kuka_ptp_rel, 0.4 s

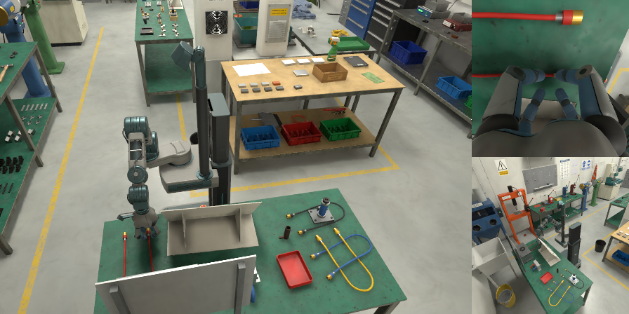R joints -16 -71 30 100 0 50 -141, 244 449 51, 0 0 -100, -67 -74 0, 36, tips 0 -27 158, 28 0 157, 0 28 157, -28 0 157. Torso joints 566. Base. Camera 79 1365 1271, -19 -73 -66, -98 22 4

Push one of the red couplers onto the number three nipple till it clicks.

PTP_REL {A1 -0.25, A2 0.77, A3 3.06, A4 -0.19, A5 0.11, A6 -2.04, A7 -0.61}
GRIP(35.7)
